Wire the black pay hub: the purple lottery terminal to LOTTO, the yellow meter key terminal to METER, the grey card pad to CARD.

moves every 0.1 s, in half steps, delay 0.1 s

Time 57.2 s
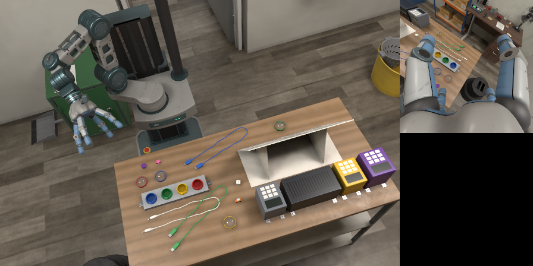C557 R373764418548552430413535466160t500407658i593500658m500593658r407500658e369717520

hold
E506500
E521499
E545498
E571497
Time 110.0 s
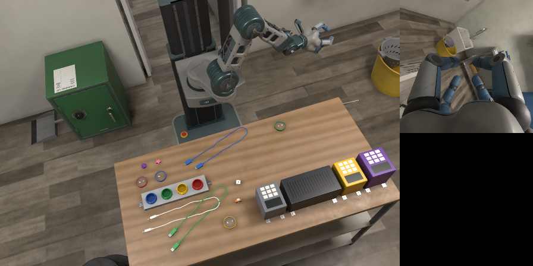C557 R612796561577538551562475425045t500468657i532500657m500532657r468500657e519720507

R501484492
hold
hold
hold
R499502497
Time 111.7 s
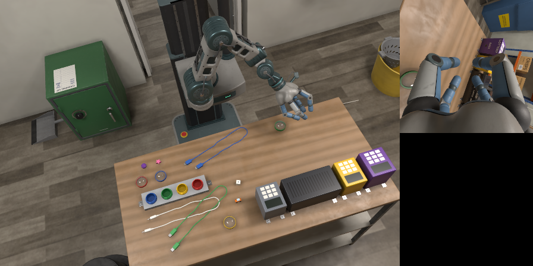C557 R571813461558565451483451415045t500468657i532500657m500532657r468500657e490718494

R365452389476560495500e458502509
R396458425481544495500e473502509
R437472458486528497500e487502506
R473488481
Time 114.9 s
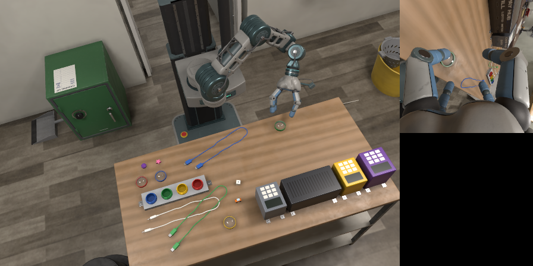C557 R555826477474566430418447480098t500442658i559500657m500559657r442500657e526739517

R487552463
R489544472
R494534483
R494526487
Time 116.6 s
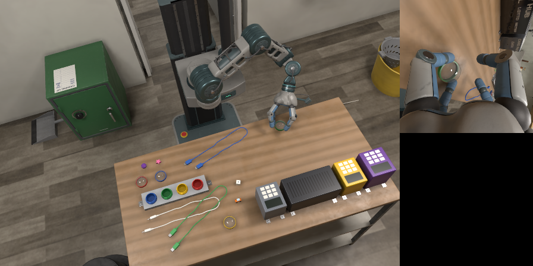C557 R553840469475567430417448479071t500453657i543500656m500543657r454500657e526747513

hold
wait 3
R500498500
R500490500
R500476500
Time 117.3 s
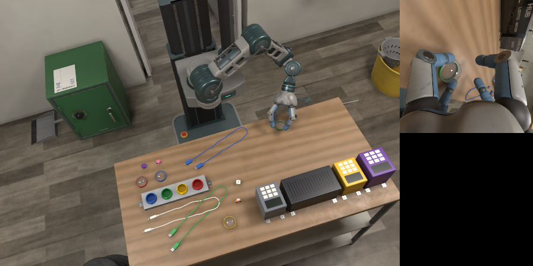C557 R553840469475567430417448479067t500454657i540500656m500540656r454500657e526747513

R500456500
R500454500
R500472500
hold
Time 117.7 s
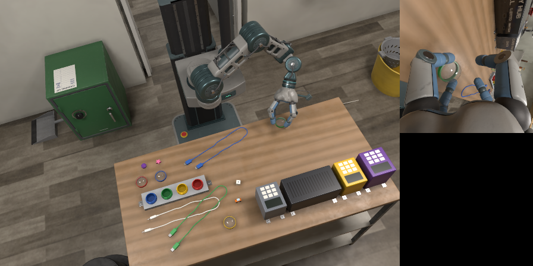C557 R553833469475567430417448479067t500454657i540500656m500540656r454500657e524743512

hold
R475488492
R448476486500502500500
R420468479500508500500
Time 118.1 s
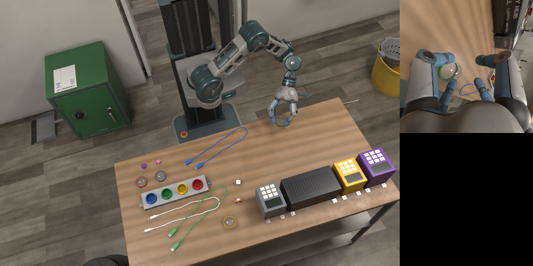C557 R551831469475567430417447479067t500454657i540500656m500540656r454500657e523741512

R406470476500512500500
R396478474500516500500
R390486474499518502500
R387494475499520502500
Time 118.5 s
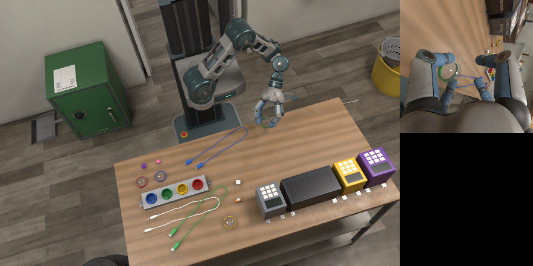C557 R532825464471567432416448485067t500454657i540500656m500540656r454500657e508733507

R389500476502520501500t500504500r507499498
R387502475502522501500r507499498
R387502475500522500500r507499499
R387502475499522502500r507498499
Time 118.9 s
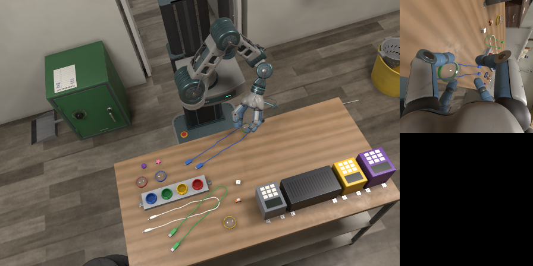C557 R508825459461567437415448497068t500453657i540500656m500540656r454500657e494728503

R387500475500522500500i501500500m500501500r506498499
R389500476502522501500i501500501r506498499
R389502476502522501500t500504500r505498499
R387502475500522500500i501500500m500501500r505498499
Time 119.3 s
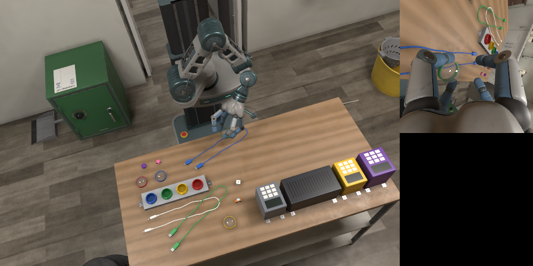C557 R484825454452567444415448510068t500453657i540500656m500540656r454500657e482724499

R387502477500522500500t500503499i501500500r505498499e440494487
R387500477499520502500i502500501m500502501r504498500e440502494
R387500475499520502500t500502500i503500501m500503501r503499500e444504495
R389502476500518500500t500504499i499500500m500500501r506498499e449500493
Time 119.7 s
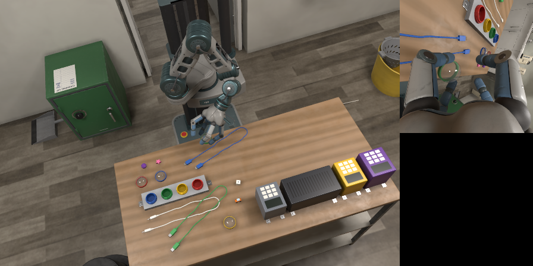C557 R460826449443567452418448523069t500453657i542500656m500541656r453500657e470722496

R389506476500518500500t500505499i497500499m500498499r508498498e454504493
R395514476500516500500t500507499i495500499m500495499r510498498e463510485
R405526478500512500500t500505499i497500499m500497499r509498498e474518479
R431538484500508500500i499500500m500499500r508498499e493524474
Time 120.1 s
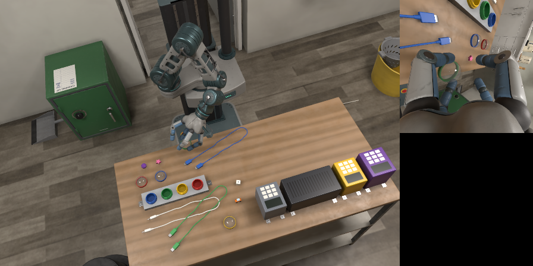C557 R437827444437567460422447534068t500454657i540500656m500540656r453500657e460723494

R455542489t500503500i502500501m500502501r506499500e507528471
R477540493i504500501m500503501r505499500e514528475
R487534495t500502500m500504501r504499499
R494526498i503500500r504499499
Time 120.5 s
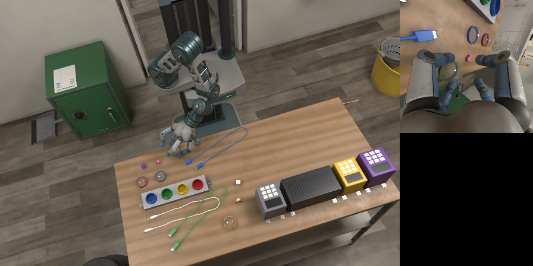C557 R426836441436567463424447537068t500454657i541500657m500541657r453500658e460729488

R501520498m500503500
R502512501i502500500r504499499
Ri501500500m500501500
Rt500504500i498500500m500497500r507499499
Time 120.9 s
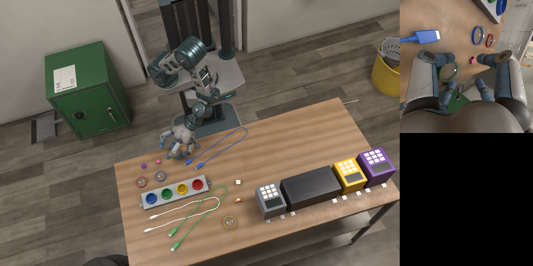C557 R425840441436567462423447537072t500453658i544500657m500544657r453500658e463732486

Rt500506499i495500499m500494499r510499498
Ri495500499
Rt500503499i499500500m500499500r505500499
R500498500t500499500i503500501m500504501r499500500
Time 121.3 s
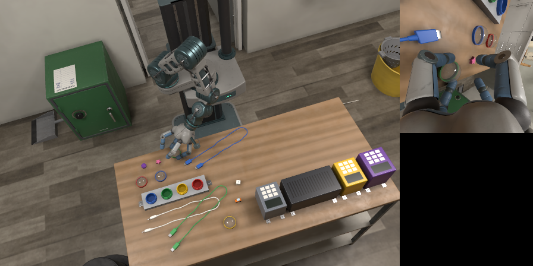C557 R425840441436567462423447537067t500454658i540500656m500540656r453500657e463732486

Rt500497500i506500501m500506501r497500500
Rt500496500i507500500m500508500r495500500
Rt500491500i512500500m500512500r491500500
hold
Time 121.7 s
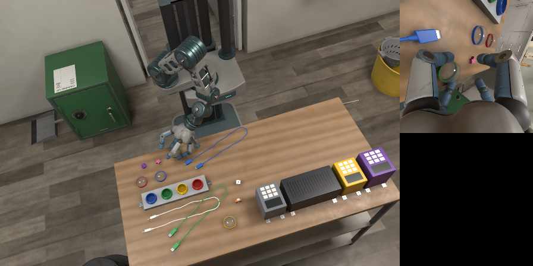C557 R425840441436567462423447537075t500451658i545500657m500545657r450500657e463732486

R500500500r493500500
Rt500495500i504500500m500503500r494500500
Rr494500500
Rr494500500
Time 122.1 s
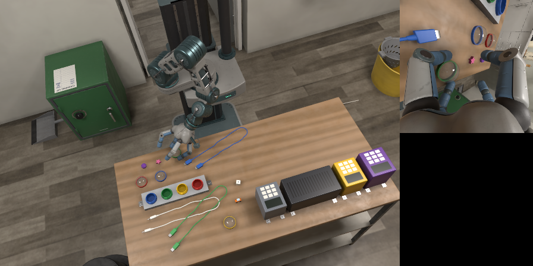C557 R425839441436567462423447537090t500446657i555500657m500554657r445500657e462731487

R501502498t500496500r494500500
R501500498t500496500
R500498500t500496500r494500500
R502496501r495500501
R504488501
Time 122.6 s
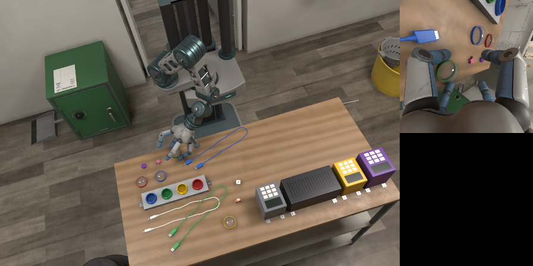C557 R425839441436567462423447537093t500443657i555500657m500555657r442500657e462731487

R506478502t500501500r500500501
R510466508t500504500i495500500m500496500r506500500
R521456512t500506500i491500500m500492500r511500499
R521460512t500501500i499500500m500500501r501500499
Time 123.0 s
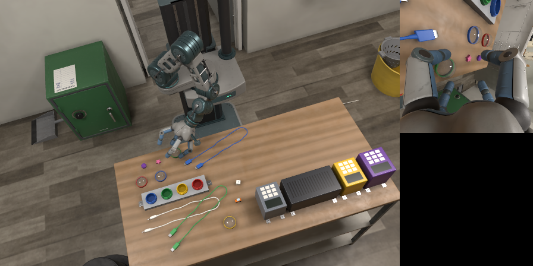C557 R427833442436567462423448536090t500444657i553500657m500553657r443500658e460728489

Ri504500500m500504500r500500499
R502496501r498500500
Rm500503500
hold
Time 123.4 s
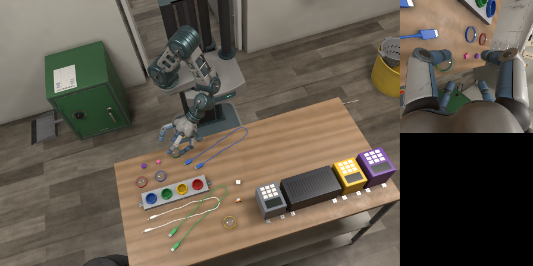C557 R429829443436567462423447536091t500444657i555500657m500555657r444500657e458724493

R503500499t500506500i494500500m500494500r506500500
R518500498499500502500t500512500i488500500m500488500r512500500
R537500497t500512500i488500500m500488500r512500500
R557500497497498503500t500512500i489500500m500488500r512500500
R571500493497498503500t500511500i489500500m500488500r512500500
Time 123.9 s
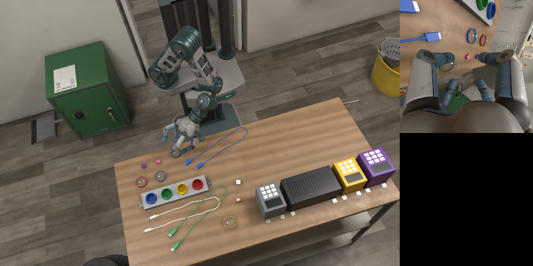C557 R433829443436566462424447537072t500455657i546500657m500546658r454500657e460725493

R586500493498498506500t500502499i496500499m500496499r504500499
R597502493498496506500t500505499i492500498m500492498r508500498
R604502493496496505500t500501500i500500501m500499500r501500500
R602500492495496507500t500504499i496500499m500495499r505500499
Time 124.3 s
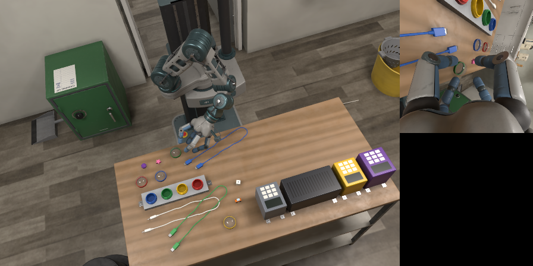C557 R450829442434563459425445536054t500463657i537500656m500536657r463500657e471729492

R595502492495496507500t500501501i499500501m500500501r501500501
R588502494t500501500i498500500m500498500r502500500
R571500495499498504500t500500501i500500501m500501501r499500501
R553500497t500502499i497500499m500496499r503500499
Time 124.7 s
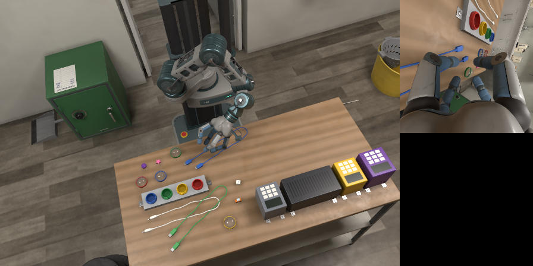C557 R470829440433560456426443536049t500466657i534500657m500533657r467500657e485736490

R529502496t500499500i501500500m500501500r499500500
Rt500500501i500500501r499500501
Rt500499501i501500501m500502501
hold
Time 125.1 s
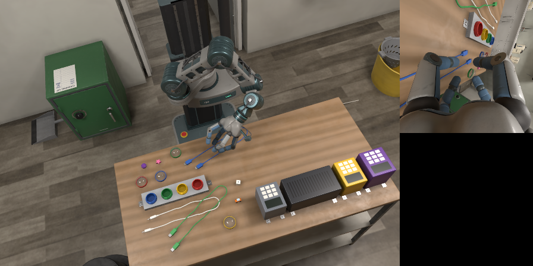C557 R478830440432559456427442536048t500466657i534500657m500533657r467500657e491738489

hold
R480506486499498497500t500505500i495500500m500495500r505500500
R459512469501498496500t500503499i496500499m500496499r505500499
R440520455t500504500i496500500m500496500r504500500
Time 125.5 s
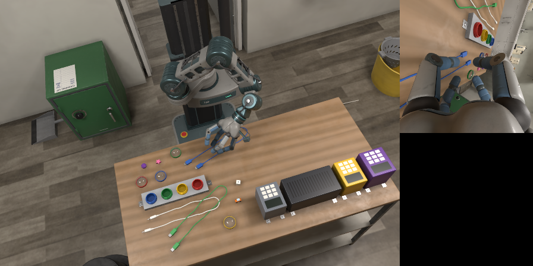C557 R475830438433559455426443535045t500468658i532500657m500532657r468500658e490738489

R437526452504498495500t500503499i496500499m500496499r504500499
R446530457t500499500i501500500m500501500r500500501
R455530467502498494500t500503499i496500499m500496499r505500499
R468532477t500500501i500500501m500500501r500500501
